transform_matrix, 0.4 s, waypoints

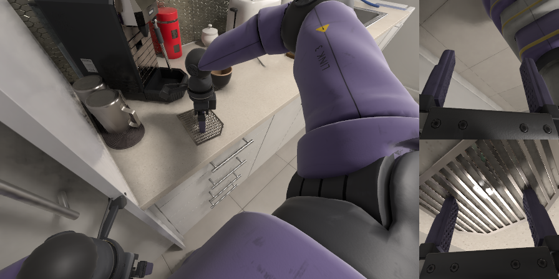R 390 -267 15, 0 0 -100, 80 -60 0, 68. L 198 69 -17, 0 0 -100, -67 -74 0, 68. Camera 98 -50 380, 47 -40 -79, -65 -76 0
right matrix: 0.603 0.798 0.000 0.390 0.798 -0.603 -0.001 -0.267 -0.001 0.000 -1.000 0.015; gripper: 0.068
left matrix: 0.744 -0.669 -0.003 0.198 -0.669 -0.744 0.000 0.069 -0.002 0.002 -1.000 -0.017; gripper: 0.068

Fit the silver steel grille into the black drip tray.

right matrix: 0.726 0.688 0.006 0.367 0.688 -0.726 -0.006 -0.284 0.000 0.008 -1.000 0.011
left matrix: 0.744 -0.668 -0.003 0.199 -0.668 -0.744 -0.001 0.069 -0.002 0.003 -1.000 -0.017
